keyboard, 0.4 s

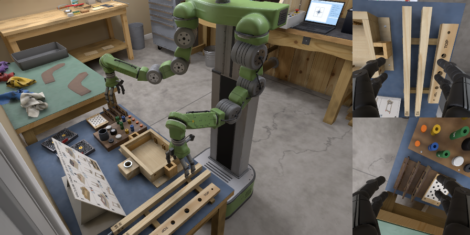R -455 839 1396, 1 100 0, -41 0 -91, 103, tips 18 -60 147, 18 60 147, -18 60 147, -18 -59 147. L -33 844 765, 0 100 0, 66 0 -75, 103, tips 18 60 147, 18 -60 147, -18 -60 147, -18 60 147. Base. Camera 1663, -4 60 80, 100 6 0

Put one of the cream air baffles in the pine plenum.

R> a3 f42 w44 e22 x25 thumb 0 8 0 index 0 -13 0 middle 0 -13 0 ring 0 13 0 L> x25 thumb 0 -7 0 index 0 13 0 middle 0 13 0 ring 0 -13 0
